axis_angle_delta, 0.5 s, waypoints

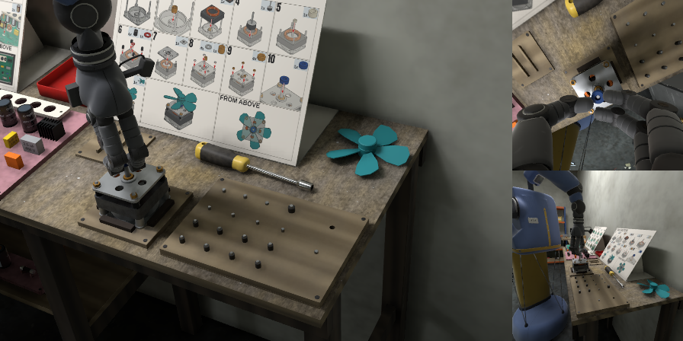R 601 4 95, -1 -1 -100, 43 -90 0, 7, tips 0 -18 159, 15 17 160, -15 5 159. Camera 787 -917 766, 2 79 -62, 99 -9 -7

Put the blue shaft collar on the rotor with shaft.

position: 0.0 -0.1 -1.2; rotation: 0.71 -0.50 -0.49 0.1; gripper: 0.0; thumb: 0.0 0.3 -0.2; index: 0.0 -0.5 -0.2; middle: 0.0 0.0 0.0
